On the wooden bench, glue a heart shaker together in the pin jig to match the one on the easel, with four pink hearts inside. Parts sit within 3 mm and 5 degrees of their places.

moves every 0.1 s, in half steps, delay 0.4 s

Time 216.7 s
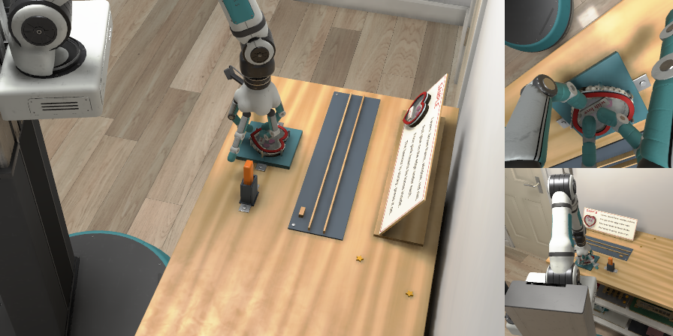C545 R502811590500600500597500477020t500482633i613463629m511515633r490515633l392465634e459656584

R511436495504502471500t500489505m507510505r493509505
R511444495504502467500t500490508m507510509r493509509l496499496
R510454493505502466500t500490511m506509511r493510512
R508460494505502466500t500492509m505506508r495508509l494498494
R508462494504502464500t500495505m503504505
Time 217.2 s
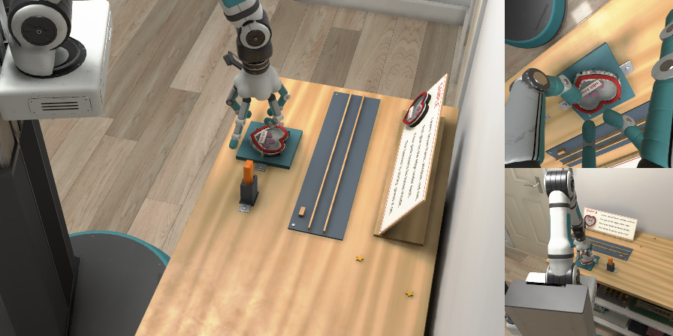C545 R504798590508600501597492476041t500471633i613463629m517523633r483523633l392465634e448647582

R509460496504502464500r499501501l494498494
R511458495504502464500l496499496
R513454494503502470500
R514454493502502477500l496499496
R513470494502502486500
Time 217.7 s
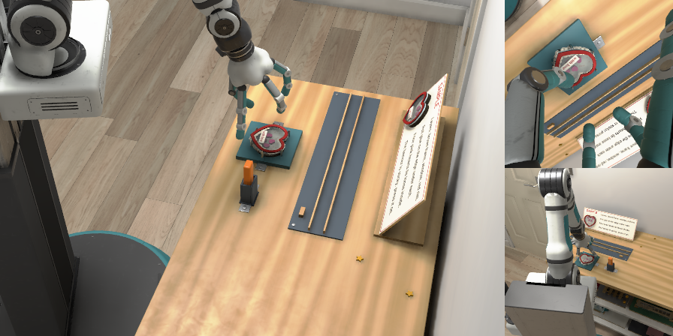C545 R508785589540592505589463473072t500456647i613463629m526535646r474536647l391464632e434638580

R511488495
hold
R501500497
hold
hold
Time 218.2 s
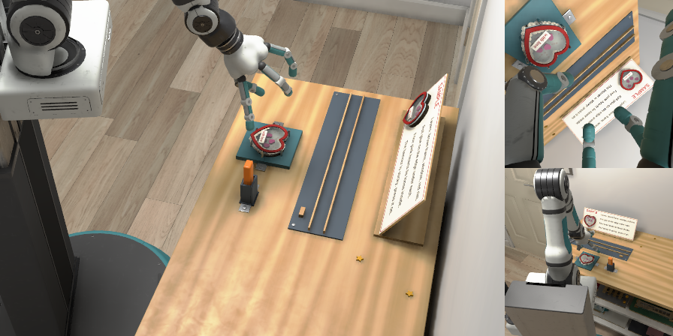C545 R513774588561579506577443471073t500456647i613463629m526536647r474536646l390464632e426635579

hold
hold
hold
hold
hold
